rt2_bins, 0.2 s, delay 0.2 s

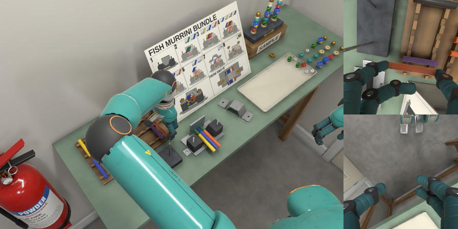R 362 -158 165, 0 0 -100, 0 100 0, 50, tips 0 -34 146, 12 33 147, -12 33 147. L 499 324 78, -1 -1 -100, 77 63 -1, 55, tips 0 66 147, 12 -27 148, -12 15 123. Base. Camera -33 358 933, 57 -6 -82, -11 -99 0

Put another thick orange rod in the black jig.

0 128 128 128 128 128 128 154 128 128 128 128 128 128 128 128 128 124 93 136 128 126 128 176 128 128 128 128 128 128 128 128 128 128 128 128
